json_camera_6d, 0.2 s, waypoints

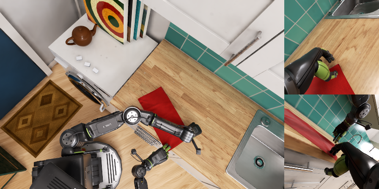R 129 338 1150, 40 -3 92, 74 -58 -34, 55, tips 15 12 124, 23 82 125, 6 82 125, -10 40 66, -21 39 59. L 301 249 1146, -12 38 92, -87 40 -28, 37, tips 15 -21 124, 24 -73 125, 6 -73 125, -10 -40 66, -21 -39 59. Camera 2083, 10 -29 -95
{"right": {"position": [0.129, 0.338, 1.150], "rotation": [-0.539, -0.816, 0.208, 0.742, -0.577, -0.342], "gripper": 0.055, "thumb": [0.015, 0.012, 0.124], "index": [0.023, 0.082, 0.125], "middle": [0.006, 0.082, 0.125], "ring": [-0.010, 0.040, 0.066], "little": [-0.021, 0.039, 0.059]}, "left": {"position": [0.301, 0.249, 1.146], "rotation": [0.474, 0.834, -0.281, -0.872, 0.402, -0.279], "gripper": 0.037, "thumb": [0.015, -0.021, 0.124], "index": [0.024, -0.073, 0.125], "middle": [0.006, -0.073, 0.125], "ring": [-0.010, -0.040, 0.066], "little": [-0.021, -0.039, 0.059]}}

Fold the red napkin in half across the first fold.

{"right": {"position": [0.130, 0.339, 1.151], "rotation": [-0.539, -0.816, 0.208, 0.743, -0.577, -0.340], "gripper": 0.055, "thumb": [0.015, 0.012, 0.124], "index": [0.023, 0.082, 0.125], "middle": [0.006, 0.081, 0.125], "ring": [-0.010, 0.041, 0.066], "little": [-0.021, 0.039, 0.059]}, "left": {"position": [0.302, 0.255, 1.157], "rotation": [0.472, 0.839, -0.273, -0.871, 0.395, -0.292], "gripper": 0.038, "thumb": [0.015, -0.021, 0.124], "index": [0.024, -0.073, 0.125], "middle": [0.006, -0.073, 0.125], "ring": [-0.010, -0.040, 0.066], "little": [-0.021, -0.039, 0.059]}}
